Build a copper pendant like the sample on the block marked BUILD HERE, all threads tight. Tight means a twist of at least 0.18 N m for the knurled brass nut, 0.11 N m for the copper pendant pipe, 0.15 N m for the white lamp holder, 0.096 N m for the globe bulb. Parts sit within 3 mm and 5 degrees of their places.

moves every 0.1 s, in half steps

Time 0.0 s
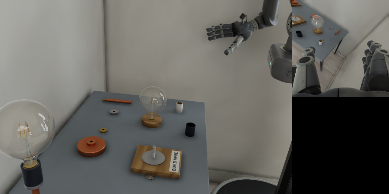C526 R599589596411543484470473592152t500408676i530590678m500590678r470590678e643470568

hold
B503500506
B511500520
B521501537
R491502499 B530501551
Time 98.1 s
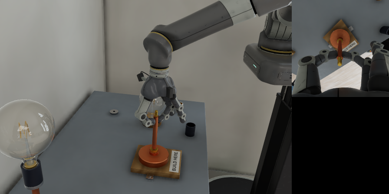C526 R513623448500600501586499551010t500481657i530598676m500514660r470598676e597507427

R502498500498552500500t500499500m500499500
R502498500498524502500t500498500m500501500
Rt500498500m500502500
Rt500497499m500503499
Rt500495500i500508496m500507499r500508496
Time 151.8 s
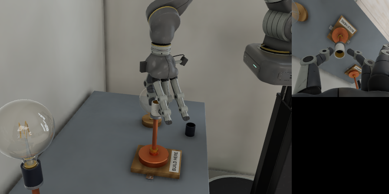C526 R512605448500600500552500415042t500466676i530624658m500531678r470625657e576470485

R500500502500394500500
R502500500500400500500t500505500i500501499m500496500
R500500502500430500500t500506500
R500500502500464500500t500506500m500495500
R502500500500486500500t500506500m500495500
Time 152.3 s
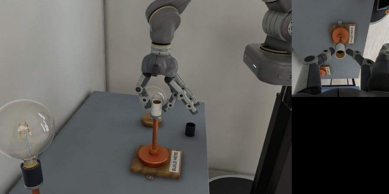C526 R512605448500600500597500474033t500471676i530623659m500528678r470625657e574470491

R502500498t500502500m500496500
R500500498500508500500t500501499m500495500
R500500498500520500500t500506498m500494498r500499501
R500500498500552500500t500513496i500498501m500484494r500495505
R500500500500586500500t500520493i500494505m500474489r500493506
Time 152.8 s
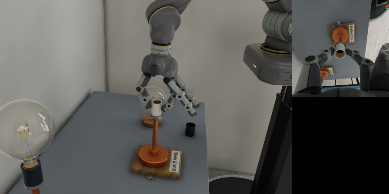C526 R512605448500600500590500457028t500472676i530621660m500524678r470624658e574470489

R500500500500598500500t500521493i500492506m500473489r500493506
R502500500500600500500i500494505m500473489r500492506
R502500500500600500500t500520493i500496503r500492506
R502500498500600500500i500498501r500492506e515498467
R502498498500600500500r500492505
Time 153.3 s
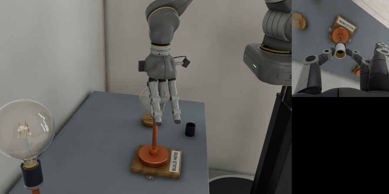C526 R512605448500600501516501401026t500474676i530610669m500523677r470612668e578470482

R500500498500600500500i500498501r500492505
R500500498498598500500i500495503r500494504
R500498498498598502500i500494503r500494504
R500500498500600500500e519504466
R500500498500600500500i500496502r500499500
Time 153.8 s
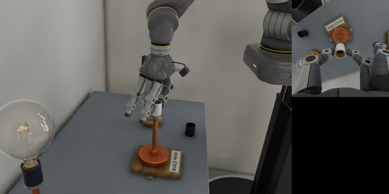C526 R512605448500600500428500430026t500474676i530603673m500523677r470602674e582471474

R500500498500598500500i500495503
R500500498500598500500
R500500498500600500500r500497501
R500500500500600502500
R500500500500600502500r500496502e519510462
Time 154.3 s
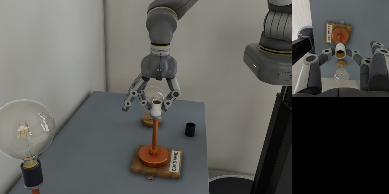C526 R512605448500600500402500519026t500474676i530598676m500523677r470599674e586473465

R500500500500600500500r500496502
R498500500500598500500
R500500500500600502500
R500500500500600502500
R500500500500596500500e520522458
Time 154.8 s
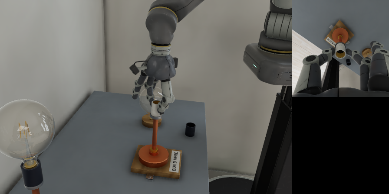C526 R512606448500600500460500592026t500474676i530598676m500524677r470596676e591476455

R498498500500578500500
R500498502500560502500
R500500502500552502500
R500500502500552500500
R500498502500552500500
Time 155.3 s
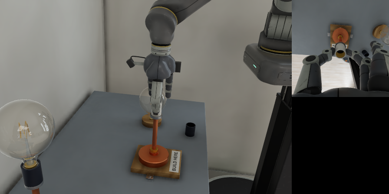C526 R513606448500600500521500598026t500474676i530598676m500524677r470596676e595481447

R500498502500550500500
R500500502500548500500
R500498502500544500500
R500498502500530500500
R500500502500514500500
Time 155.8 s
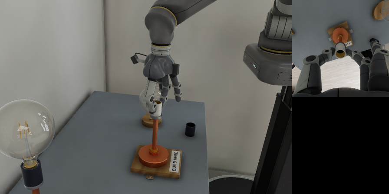C526 R513606448500600500557500582026t500474676i530598676m500524677r470596676e597485443

R500498502500506500500
hold
hold
Rt500510497m500486495
Rt500499500m500499500
Rt500498500m500501500
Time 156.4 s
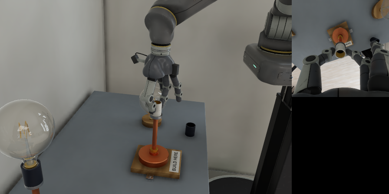C526 R513605448500600500559500581028t500473676i530598676m500524678r470596676e597485442

Rt500498500m500502500
Rt500497500m500504500
R500498500t500501500m500500499
R500488500t500492499i500509495m500508500r500510495
R500476502t500488499i500515491m500512500r500517490
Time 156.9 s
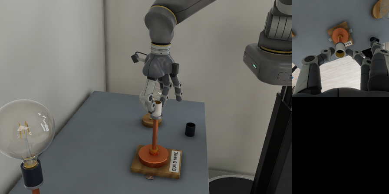C526 R512604448500600500560500580035t500469676i530600675m500528677r470598675e597484443

R501470506t500489500i500519487r500517490
R497472514502502502500i500517488r500516489
R493486539504502504500i500512491r500513490
R492500563509504505500i500507494r500509492
R497518585513508511500i500503497e503506490
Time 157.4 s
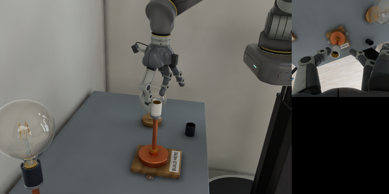C526 R511599457497600504561499579057t500459676i530623659m500539678r470622660e599481445

R506532596517508515500i500502498r500503497e510512481
R518542595518508517500i500505496
R530548590518510517500
R543556580520510516500i500503497
R554560569520510518500
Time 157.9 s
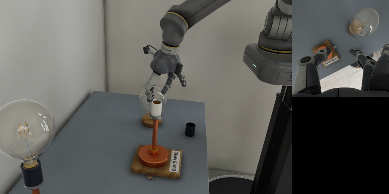C526 R516611482484597520568496573057t500459676i530625657m500539678r470624657e602485440

R567562558518510519500
R576562547518508519500
R584564537518508519500
R586564524518508519500
R584558515516508517500
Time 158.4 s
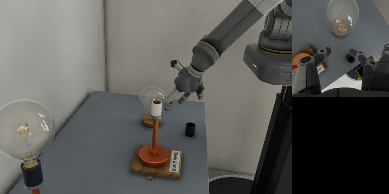C526 R536628494470588536574498567057t500459676i530625656m500539678r470624657e607489434

R577552509513508515500e486506501
R569548504511506511500e478516496
R558546497507502505500e477524490
R542540496502502502500e479526490
R522532500e477524494
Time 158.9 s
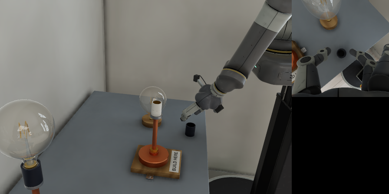C526 R553641495463582544577500563057t500459676i530625656m500539678r470624657e602494433

R508520499500500500500e480514500
R502510500
R502504500
hold
hold
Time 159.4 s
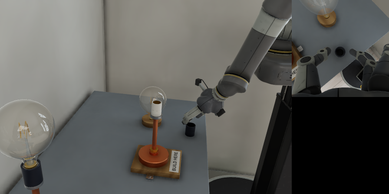C526 R554644495463582545577500563057t500459676i530625656m500539678r470624657e599496433

R500502500t500501500
R500518500t500502500i500499501m500498500
R500534502t500506499i500496503m500492499r500497503
R500540502t500502500i500499500m500499500r500501500
R500540502t500506499i500497502m500493499r500497503
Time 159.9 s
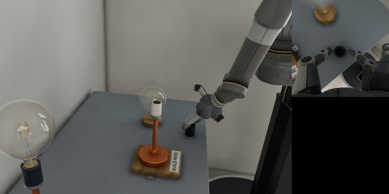C526 R554651496463582545577500563050t500462676i530622658m500535677r470624657e593501432

R500530500t500503500i500503498m500498501r500501499
R500520498t500505500m500497501
R500508500t500504501m500497501
R500502500t500504500m500495500
Rt500505500m500495500
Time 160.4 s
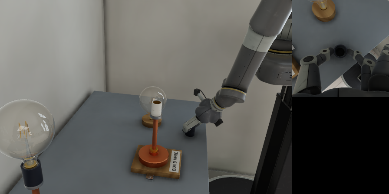C526 R554655495463582545577500563039t500468676i530625657m500530678r470624657e589506431

Rt500505500m500495500
Rt500503499i500499501m500495498r500499501
Rt500507498i500496504m500488496r500494505
Rt500511496i500492507m500482494r500493506
Ri500491507r500492506
Rt500512497i500492507m500482495r500492506
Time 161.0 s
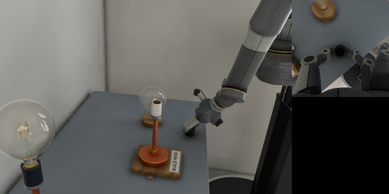C526 R554655495463582545577500563035t500470675i530618663m500528678r470618662e589506431

R500490500t500511497i500492506r500492506
R498474500i500492505r500492505
R486452499i500492505m500482494r500492505
R474438498i500493504r500492505
R474450496i500492504r500492505
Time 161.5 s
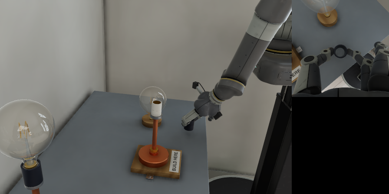C526 R551646495463582544577500563035t500470675i530606671m500528678r470606671e596497433

R480468496i500493504r500492504
R480474496502500500500i500494503r500493503
R480474498i500495502r500495502
R481476494e548508478
R479476494i500497501r500498501e513484507
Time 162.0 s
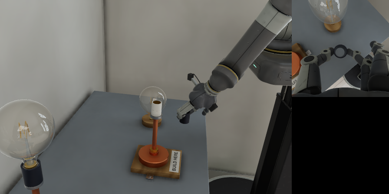C526 R546638494464582545577500563035t500470675i530596675m500528678r470596675e608495430

R471464491500492500500e482450542
R457444488500478500500e489432555
R452436482500468500500e501432558
R460446479502466500500e492436567
R464454477500466502500e484440574
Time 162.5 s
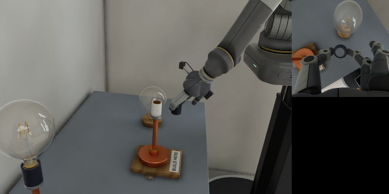C526 R535624489456582536562499578035t500470675i530595676m500528678r470595676e605479445

R462454477500462502500e487440579
R459444469500454500500e488434595
R454436460500448500500e497436605
R454434454498446500500e507444600
R458438452498444500500e512454593
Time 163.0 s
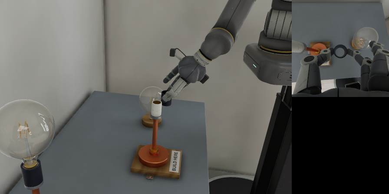C526 R523609479444582514522499597035t500470675i530595676m500528678r470595676e603462469

R461438445498444500500e512462589
R467444443498448500500e509470583
R475452448498454500500e504478570
R479458450498460500500e499484562
R486464451500464500500e497490553
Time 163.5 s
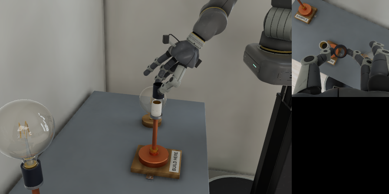C526 R515595463444582487476499597035t500470675i530595676m500528678r470595676e605455489

R488470455500470500500e496494541
R492476455498474498500e493496535
R494482454498480498500
R498490456498488500500
R501502466498494500500
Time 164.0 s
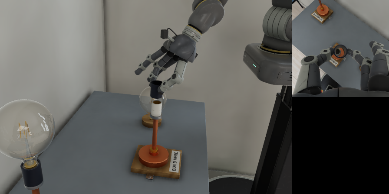C526 R513589451448582475455499590035t500470675i530595676m500528678r470595676e604454495

R501512484
R500514496
R500508500
hold
hold
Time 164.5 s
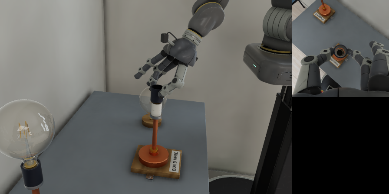C526 R513591449449582474455500589035t500470675i530595676m500528678r470595676e602455493

R502502500
R504504500
R504506500
R504508500
R502510500
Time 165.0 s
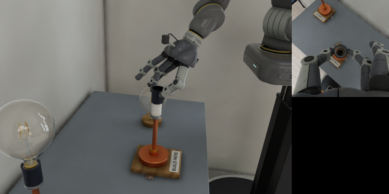C526 R514593449449582474455500589035t500470675i530595676m500528678r470595676e601456493

R500512500
R500512500
R500514502
R500518502
R498498500
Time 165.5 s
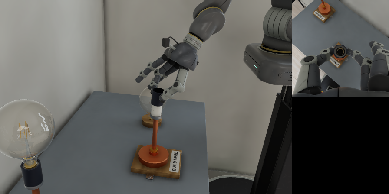C526 R514595449449582474455500589035t500469676i530595676m500527677r470595676e599457491

hold
hold
hold
hold
hold
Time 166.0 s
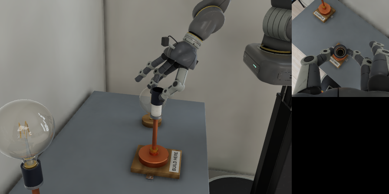C526 R514594448449582474455500589035t500469676i530595676m500527677r470595676e600456492

hold
R500498502500500496500
R500496502501500490500
R500498504501500490500
R500504502
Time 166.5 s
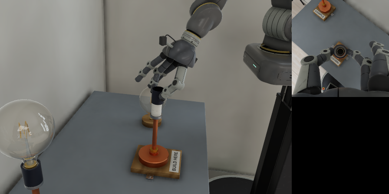C526 R514593449453584475455502589035t500469675i530595676m500527677r470595676e599456494

R500510500
R500512498
R500510500
R502510502
R502510500
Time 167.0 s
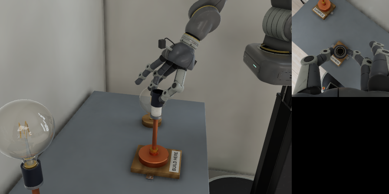C526 R514596449453585475455502589035t500469676i530595676m500527677r470595676e597457494

R500510500
R500510500
R502510500
R502510500
R500510500
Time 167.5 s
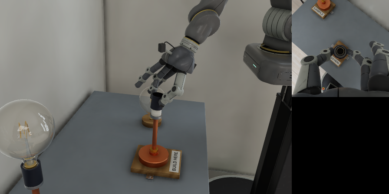C526 R514599449453585475455502589035t500469675i530595676m500528677r470595676e595458492

R500512500
R502512500
R502510500
R502510500
R502512500
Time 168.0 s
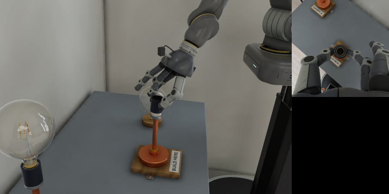C526 R514602449453585475455502589035t500470675i530595676m500528677r470595676e592459491

R502512502
R502510502
R504510500
R502508500
R502506500
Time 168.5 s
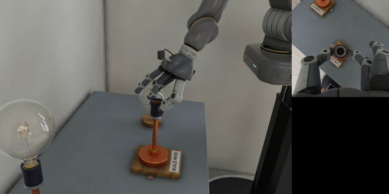C526 R514605449453585475455502589035t500470675i530595676m500528677r470595676e590461490

hold
hold
R500500500
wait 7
Rt500508498m500488497
R502502502t500502499m500496499
Rt500499500m500501500
Rt500498500m500502500
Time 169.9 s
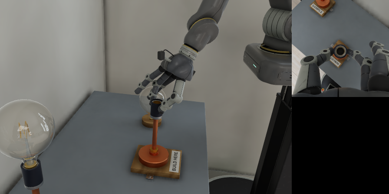C526 R514605449453585474455502589037t500469675i530595676m500529678r470595676e590461490

R502500500t500497500m500503500
R502496500t500499500m500500499
R500488500t500494500i500505497m500505500r500505497
R500478500t500486500i500516492m500513500r500516492
R499470506t500478500i500517491m500522500r500517491
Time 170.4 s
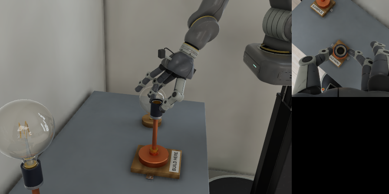C526 R514602449453585475455502589050t500462676i530601673m500536678r470601673e592459491

R499468514502500498500t500474500i500516490m500526500r500516490
R499472536503498494500t500472500i500514490m500528500r500513490
R499480556507498489500t500471500i500512491m500527500r500511491
R497490577509500483500t500476500m500523500r500508493e503494552
R498500587510498479500i500503497e496498547
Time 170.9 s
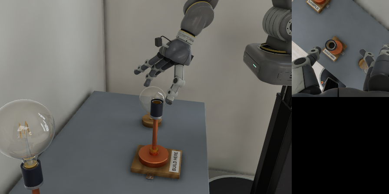C526 R514596461460589479455501589131t500423677i530623659m500577679r470622659e596456502

R496506595510498479500i500502498e490502541
R497510599512498479500t500496500e485506533
R497514599512498477500i500504496
R497518599514498477500
R497522599514498477500
